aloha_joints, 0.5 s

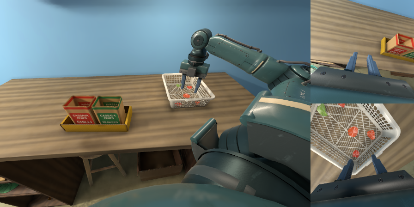R joints 116 94 -101 107 93 -104 84, 337 -490 112, 1 1 -100, -95 -32 -2, 54. L joints 112 57 -106 98 -78 44 0, 582 208 177, 56 -46 -69, -64 -77 0, 30. Torso joints 313. Base. Head -41 40. Camera 93 -56 410, 57 -51 -64, -66 -75 0
[1.955, 1.000, -1.853, 1.717, -1.359, 0.775, 0.001, 0.27, 2.027, 1.648, -1.766, 1.868, 1.625, -1.813, 1.473, 0.49, 0.313, 0.000, 0.000, 0.000, -0.723, 0.699]

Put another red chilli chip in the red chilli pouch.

[1.956, 0.999, -1.852, 1.716, -1.359, 0.777, 0.003, 0.27, 2.096, 1.786, -1.837, 1.771, 1.524, -1.826, 1.327, 0.49, 0.312, 0.000, 0.000, 0.000, -0.722, 0.699]
